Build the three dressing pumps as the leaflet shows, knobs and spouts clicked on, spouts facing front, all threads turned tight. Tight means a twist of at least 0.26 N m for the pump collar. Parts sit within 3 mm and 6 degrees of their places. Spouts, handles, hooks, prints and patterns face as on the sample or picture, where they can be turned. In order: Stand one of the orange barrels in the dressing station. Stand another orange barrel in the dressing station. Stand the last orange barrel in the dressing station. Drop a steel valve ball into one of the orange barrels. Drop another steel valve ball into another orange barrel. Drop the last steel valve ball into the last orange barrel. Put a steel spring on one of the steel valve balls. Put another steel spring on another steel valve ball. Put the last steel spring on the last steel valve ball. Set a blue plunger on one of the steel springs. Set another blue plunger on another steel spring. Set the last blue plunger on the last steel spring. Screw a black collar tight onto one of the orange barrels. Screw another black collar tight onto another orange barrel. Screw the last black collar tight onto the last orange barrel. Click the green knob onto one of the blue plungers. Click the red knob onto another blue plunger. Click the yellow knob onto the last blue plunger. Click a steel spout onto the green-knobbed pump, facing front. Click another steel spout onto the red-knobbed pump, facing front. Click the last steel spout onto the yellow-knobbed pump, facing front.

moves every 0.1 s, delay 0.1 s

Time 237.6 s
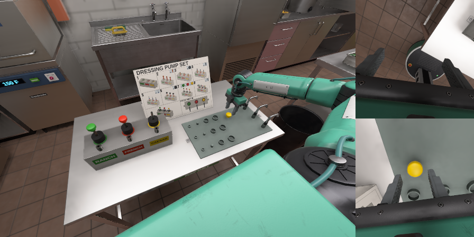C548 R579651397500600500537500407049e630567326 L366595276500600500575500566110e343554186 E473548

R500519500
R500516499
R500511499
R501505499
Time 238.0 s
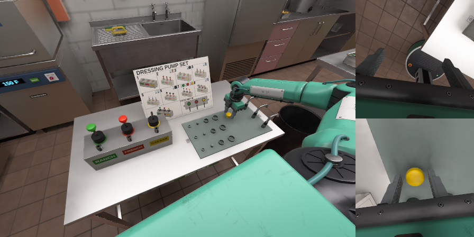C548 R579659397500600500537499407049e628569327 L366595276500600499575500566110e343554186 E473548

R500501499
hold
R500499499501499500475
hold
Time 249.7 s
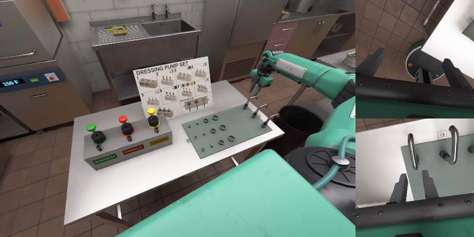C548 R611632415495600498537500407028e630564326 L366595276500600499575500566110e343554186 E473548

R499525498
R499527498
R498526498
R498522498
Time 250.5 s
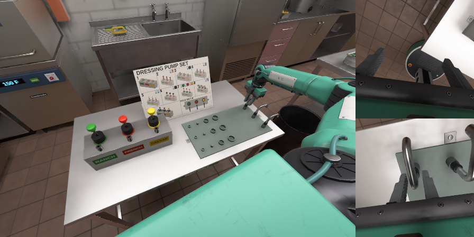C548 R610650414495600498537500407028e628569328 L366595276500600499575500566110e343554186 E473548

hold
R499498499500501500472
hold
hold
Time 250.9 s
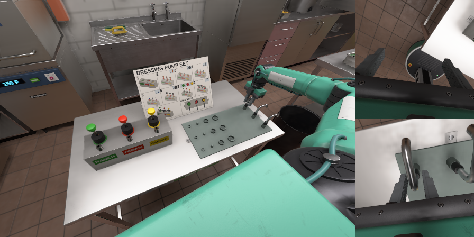C548 R610650414495600498536500407028e628569328 L366595276500600499575500566110e343554186 E473548

hold
hold
R500499498
hold
hold
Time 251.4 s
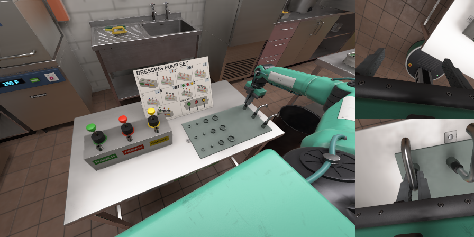C548 R610650414495600498536500407010e628569328 L366595276500600499575500566110e343554186 E473548

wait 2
R501489500
R500478499
R496467497501501499500
R488463494501502499500
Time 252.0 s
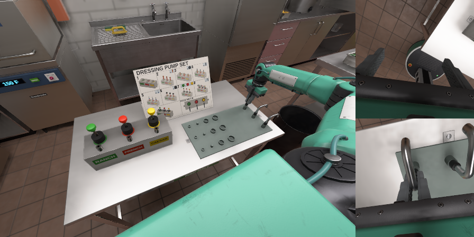C548 R610644414495600498536499407010e630566326 L366595276500600499575500566110e343554186 E473548

R473468487500506500500
R458477480500509500500
R452482477500511500500
R451483476500511501500e501493501
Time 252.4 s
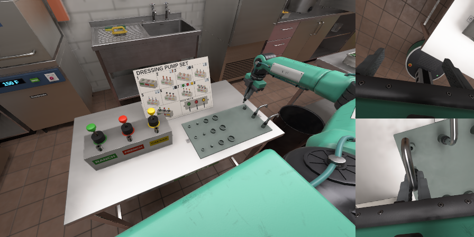C548 R597633408497600499527500404010e632563323 L366595276500600499575500566110e343554186 E473548

R451483476499512501500e499496501
R452482476499512501500e497499504
R452484476499511500500
R451483476500511500500
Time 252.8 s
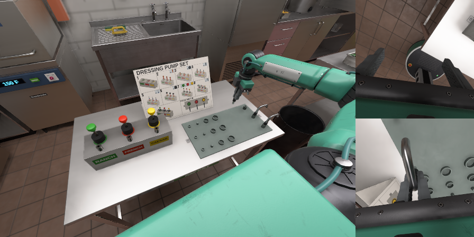C548 R577626399496600499510500400010e632562324 L366595276500600499575500566110e343554186 E473548

R450483476500511500500
R451482476500511500500
R452483477500511500500
R453483477499511500500
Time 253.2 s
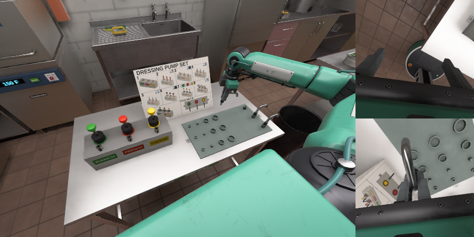C548 R558620390497600500495500400010e628563328 L366595276500600499575500566110e343554186 E473548

R452483476499512500500e478501522
R451483476500512500500
R452483476500511501500
R452483476499511501500
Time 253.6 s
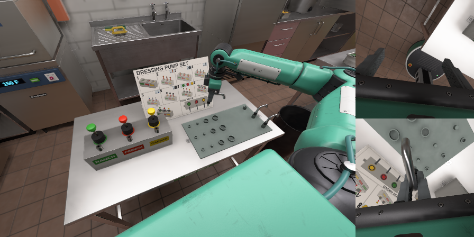C548 R538613381498600501478500402010e620564337 L367595276500600499575500566110e343554186 E473548

R452483476499511500500
R452483476500511500500
R453484476500511500500
R453483476500512500500e456495524
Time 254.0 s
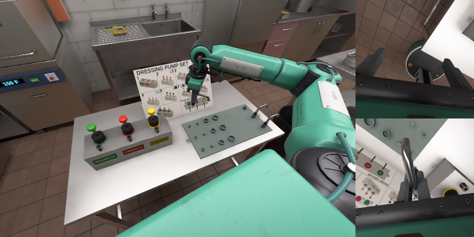C548 R515606370498600501461500408010e603566349 L367595276500600499575500566110e343554186 E473548

R452483476500512500500
R453483476500511500500
R452485476500511500500
R452488476499511500500
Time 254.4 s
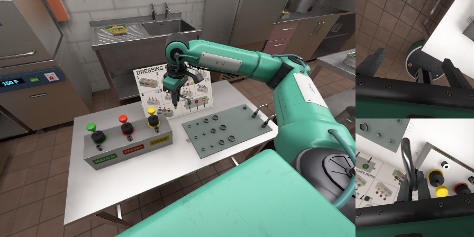C548 R494598361499600501446500416010e582563358 L367595276500600499575500566110e344554186 E473548

R452492476499511500500e447488512
R452495476500511500500e450482509 Le500497501
R452499475500511500500e447487506
R451503475500511500500e445497503
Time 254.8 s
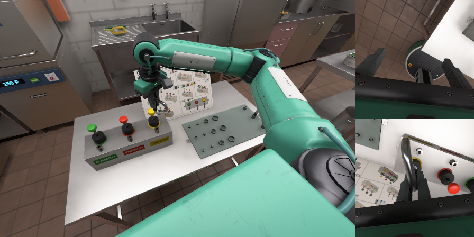C548 R473596351500600501433500426010e560558363 L367596276500600500575500566110e344554186 E473548

R451505476500512501500
R452507476500511501500
R453507476500511501500
R453508476500511500500
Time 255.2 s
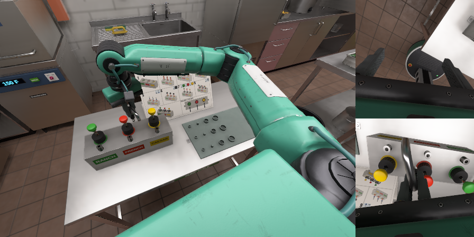C548 R452599341500600501422500438010e538559362 L367596276500600500575500566110e344553186 E473548

R452508476500512500500
R452508476500512501500
R454509476500511501500
R457511478500510501500
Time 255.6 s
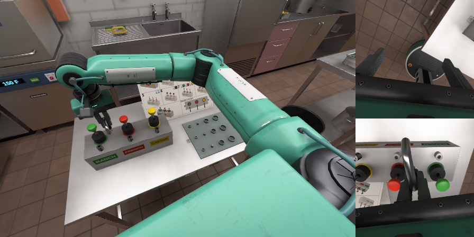C548 R431603332501600500412501452010e516560356 L367596276500600500575500566110e344553186 E473548

R471514485500508501500
R486516493500506501500
R497511498500504501500
hold
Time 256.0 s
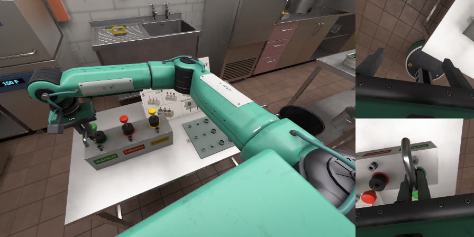C548 R420609327500600500407500462010e508563352 L367596276500600500575500566110e344553186 E473548

hold
R502499499
R502501499
R502508500
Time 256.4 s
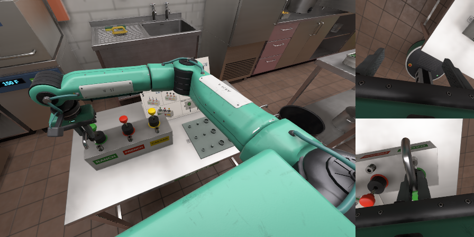C548 R420610326500600500407500463010e508563352 L367596276500600500575500566110e344553186 E473548

R503514501
R503515501
R502512500
R501509499
